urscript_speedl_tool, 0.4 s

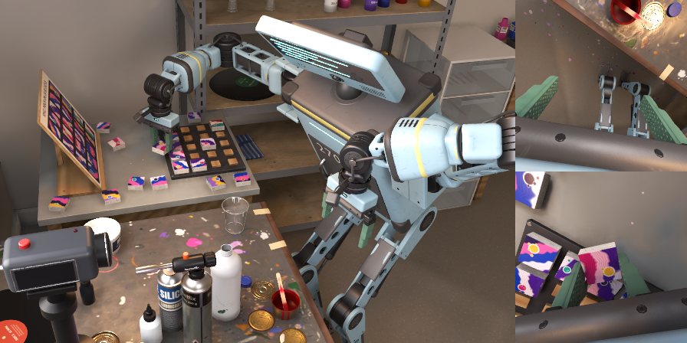R -264 963 1477, -2 100 0, -88 -1 48, 45. L 241 814 934, -1 100 1, -60 -2 80, 110. Base. Camera 1026, 3 58 81, 100 -5 0

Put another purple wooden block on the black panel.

speedl(in_tool([-0.204, -0.080, 0.005, 0.00, -0.01, 1.56]), a=5) # right
rq_move(179) # right
speedl(in_tool([0.000, 0.000, 0.000, 0.00, 0.00, 0.00]), a=5) # left
rq_move(0) # left
set_base([0.000, 0.000, 0.000])
